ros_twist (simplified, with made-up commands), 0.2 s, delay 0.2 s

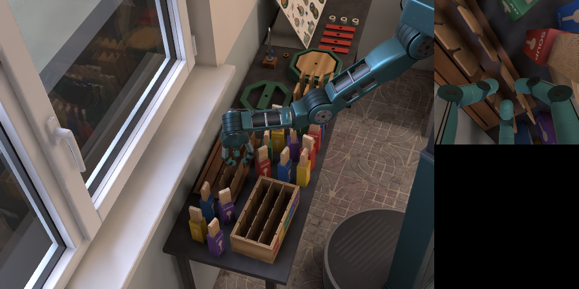R 406 419 104, -6 -3 -100, -87 50 4, 26, tips 0 -21 152, 18 11 152, -19 11 153. Base. Camera -586 1179 1527, 56 -39 -73, -64 -76 -9

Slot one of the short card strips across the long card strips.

twist: {linear: {x: -0.001, y: -0.004, z: -0.051}, angular: {x: 0.00, y: 0.00, z: 0.00}}
gripper: {position: 0.017}
thumb: {thumb_x: 0.000, thumb_y: 0.019, thumb_z: 0.000}
index: {index_x: -0.020, index_y: -0.011, index_z: 0.000}
middle: {middle_x: 0.018, middle_y: -0.015, middle_z: 0.000}
cmd_vel: {linear: {x: 0.000, y: 0.000}, angular: {z: 0.00}}
